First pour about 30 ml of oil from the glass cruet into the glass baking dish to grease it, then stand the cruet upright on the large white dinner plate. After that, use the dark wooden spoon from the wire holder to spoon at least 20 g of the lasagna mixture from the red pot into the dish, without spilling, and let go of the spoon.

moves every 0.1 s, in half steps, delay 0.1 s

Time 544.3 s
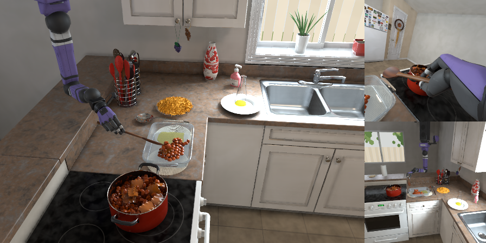C533 R428699537555579474523456413002t515538621i522560622m505550622r489541610l483533589e345695639

R468508412532516481500
R468510412532514481500
R470512404530514481500
R472518398527514484500
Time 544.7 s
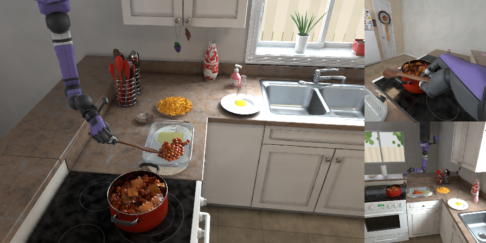C533 R422700520563576485509474404002t515538621i522560622m505550622r489541610l483533589e351694625

R477520393522512487500
R479522394517512490500
R483524397514510493500
R486524400512508495500
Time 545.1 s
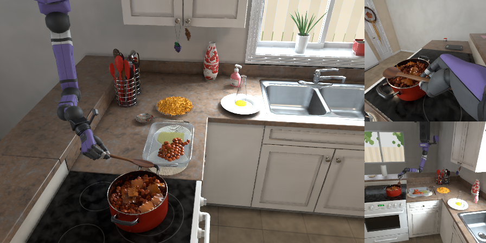C533 R418704499570571491498490401002t515538621i522560622m505550622r489541610l483533589e353690606

R486522398510508494500
R487526402510510494500
R489528413507508496500
R493530430507506498500
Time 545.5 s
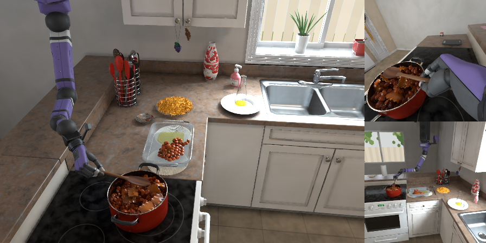C533 R415709478572569493492498400002t515538621i522560622m505550622r489541610l483533589e354681588

R495534453504506499500
R499534471
R502534484501504502500
R501528486
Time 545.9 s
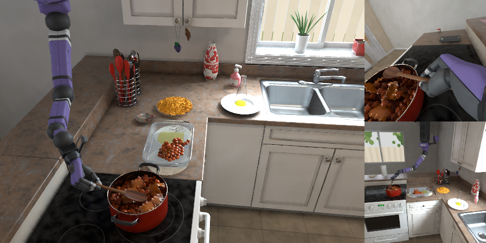C533 R414715468573568493489502401002t515538621i522560622m505550622r489541610l483533589e356673577

R502522492
R500518498
R500516500
R500514500
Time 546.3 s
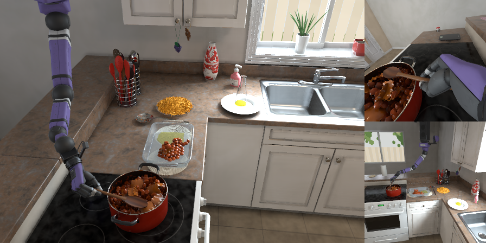C533 R414720466572569493488502401002t515538621i522560622m505550622r489541610l483533589e357671575

hold
hold
hold
hold
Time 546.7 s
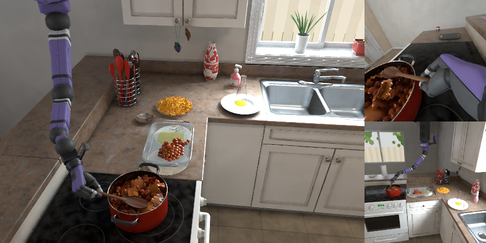C533 R414722466573568493488502401002t515538621i522560622m505550621r489541610l483533589e357671574

hold
hold
hold
hold
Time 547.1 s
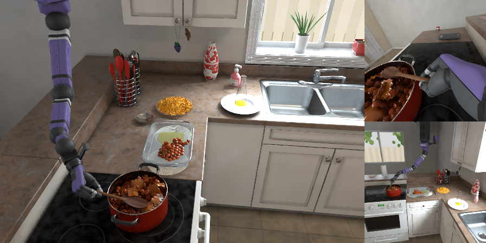C533 R414722466573568493488502401002t515538621i522560622m505550621r489541610l483533589e357671574

hold
hold
hold
hold
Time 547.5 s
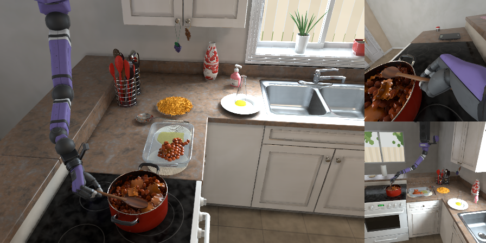C533 R414722466573568493488502401002t515538621i522560622m505550621r489541610l483533589e357671574

hold
hold
Rt501511495i499493498m500496498
Rt500499500i500499500m500499500
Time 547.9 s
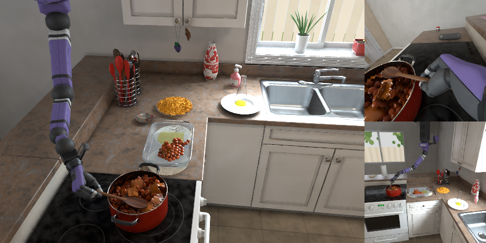C533 R414722466573568493488502401002t515538621i522560622m505550621r489541610l483533589e357671574

Rt500499500i500502500m500502500r500502500l499501501
Rt500498500i500503500m500503500r500503501l499502502
Rt500497500i500504500m500504500r499504501l499503503
R500500500500500498500t500492500i500508500m500511500r499510504l497512511
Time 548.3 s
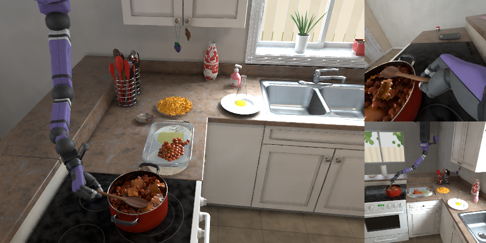C533 R414722466573568493488502401006t515536622i522562623m505552622r489542610l482533589e357671575

Rt500485500i500515500m500520501r498522507l494527516
Rt500479500i500521500m500522501r499528507l492540513
Rt500482501m500521501r499529505l495533505
Rt500489500i500507500r500519502l498522499
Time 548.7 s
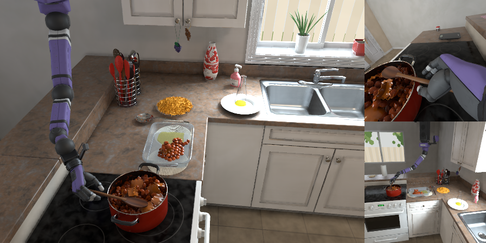C533 R414722466573568493488502401039t515521622i522578623m505572623r487564617l475561607e357671574

Rt500495500r500511501l499510498
Rr500505500l499507498
hold
Rm499501500l500503499
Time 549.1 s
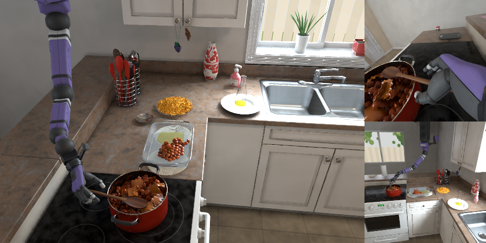C533 R414722466573568493488502401060t515510622i522585623m505584623r487584620l473583606e357670574

hold
Rl500501500
hold
hold
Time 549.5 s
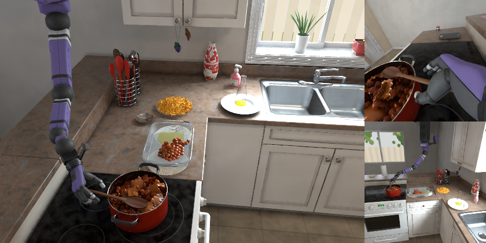C533 R414722466573568493488502401060t515510622i522585623m504585623r487585619l472587605e357671574

hold
hold
hold
R498484500
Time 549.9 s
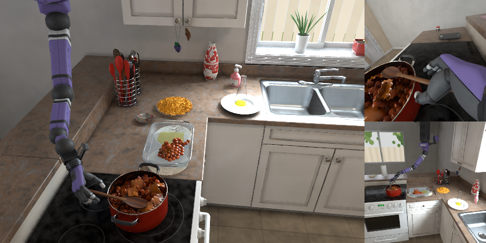C533 R414722466573568493488502401060t515510622i522585623m504585623r487585619l472587605e357671574

R496468499500500502500
R494456500
R493454502
R487446503
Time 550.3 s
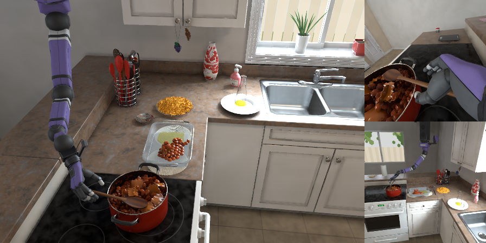C533 R414717466572568492488502401060t515510622i522585623m504585623r487585619l472587605e356672576

R481436503
R471426507
R468424513
R466424514
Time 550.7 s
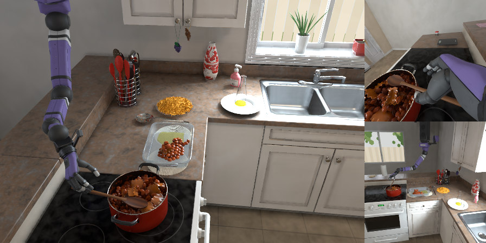C533 R410704467572569492487502401060t515510622i522585623m504585623r487585619l472587605e354673577

R468428513
R473440508
R482456506
R491478504
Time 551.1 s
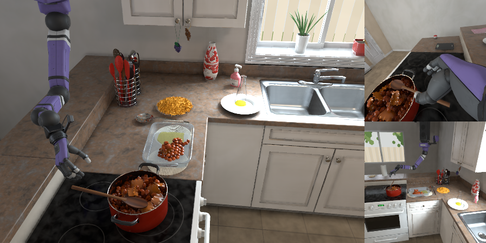C533 R404690469572569492487502401060t515510622i522585623m504585623r487585619l472587605e350673577

hold
hold
hold
hold
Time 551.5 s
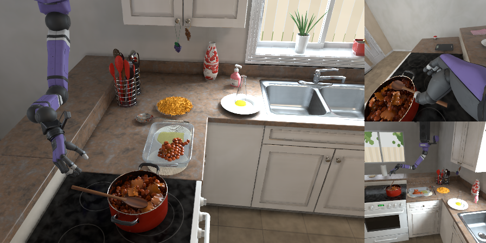C533 R402687470572569492488502401060t515510622i522585623m504585623r487585619l472587605e349673576

hold
hold
hold
hold
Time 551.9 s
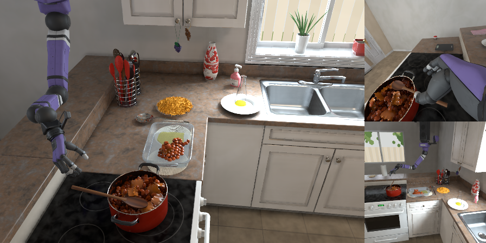C533 R402687470572568493488502401060t515510622i522585623m504585623r487585619l472587605e349673576

hold
hold
hold
hold
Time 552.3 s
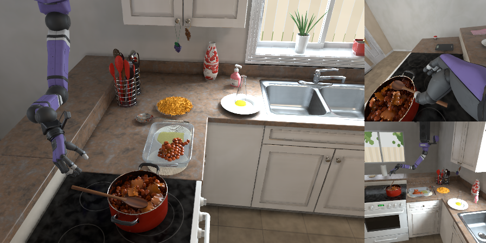C533 R402687470572568493488502401060t515510622i522585623m504585623r487585619l472587605e349673576

hold
hold
hold
hold
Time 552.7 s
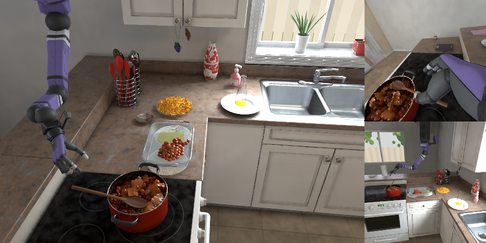C533 R402687470572568493488502401060t515510622i522585623m504585623r487585619l472587605e349673576

hold
hold
hold
hold
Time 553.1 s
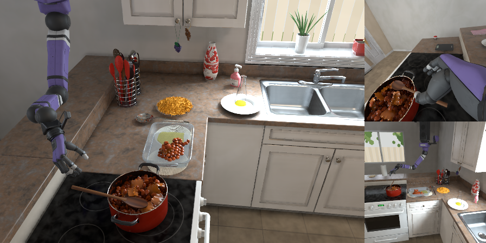C533 R402687470572568493488502401060t515510622i522585623m504585623r487585619l472587605e349673576

hold
hold
hold
hold
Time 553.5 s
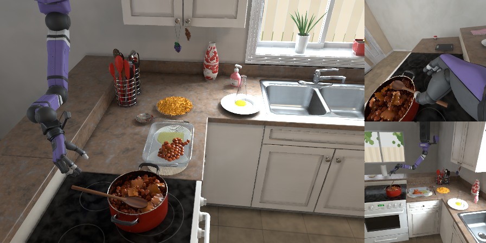C533 R402687470572568493488502401060t515510622i522585623m504585623r487585619l472587605e349673576

hold
hold
hold
hold
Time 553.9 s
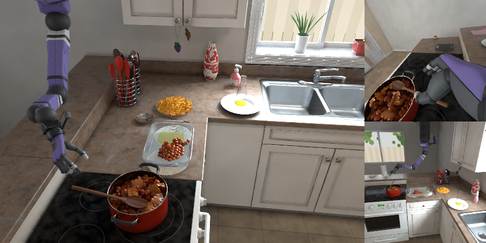C533 R402687470572568493488502401060t515510622i522585623m504585623r487585619l472587605e349673576

hold
hold
hold
hold
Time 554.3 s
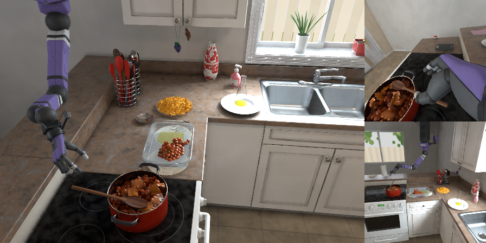C533 R402687470572568493488502401060t515510622i522585623m504585623r487585619l472587605e349673576

hold
hold
hold
hold
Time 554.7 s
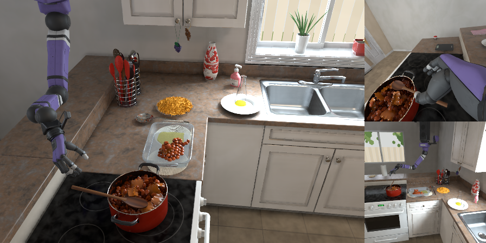C533 R402687470572568493488502401060t515510622i522585623m504585623r487585619l472587605e349673576

hold
hold
hold
hold
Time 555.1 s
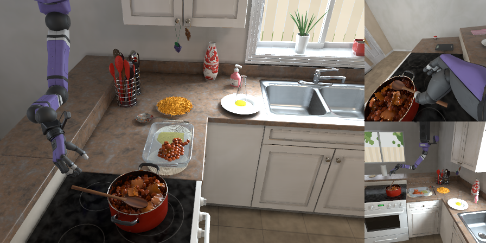C533 R402687470572568493488502401060t515510622i522585623m504585623r487585619l472587605e349673576

hold
hold
hold
hold
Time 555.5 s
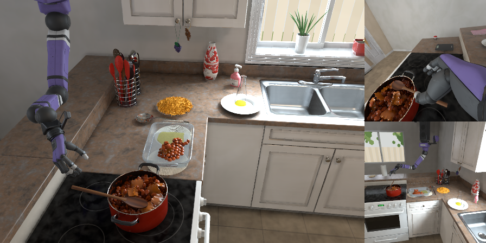C533 R402687470572568493488502401060t515510622i522585623m504585623r487585619l472587605e349673576

hold
hold
hold
hold
